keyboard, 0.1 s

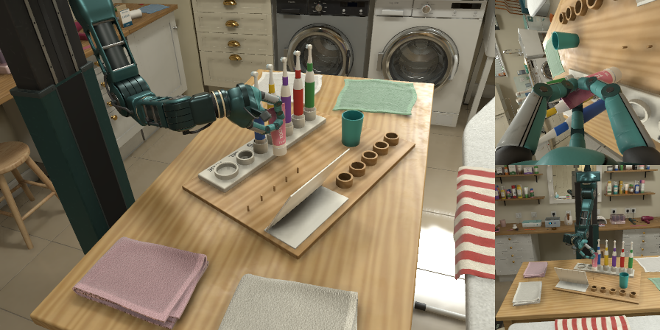R 34 474 859, 68 58 45, -67 74 7, 6, tips 0 -7 152, 7 4 153, -16 10 153. Base. Camera 635, -5 58 82, 100 8 0

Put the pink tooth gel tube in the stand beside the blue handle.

> a20 r3 w4 q3 x6
